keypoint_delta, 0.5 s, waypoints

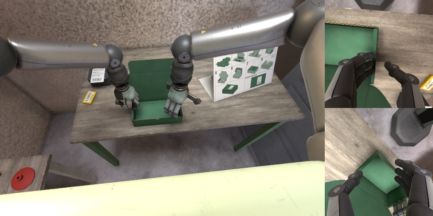R 70 591 373, 2 100 0, -55 1 -83, 76, tips 0 -48 145, 23 46 146, 0 46 146, -23 46 146. L -168 646 414, 1 100 1, -99 1 -11, 26, tips 0 22 145, 23 -19 145, 0 -21 146, -23 -19 145. Base. Head -6 58. Camera 1540, 0 85 52, 100 0 0

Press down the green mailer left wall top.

R499500502499501495503501503t500500500i500500500m500500500r500500500 L499488501494499497503500498t500502500i500493503m500498500r500494503 B500500500 E499500
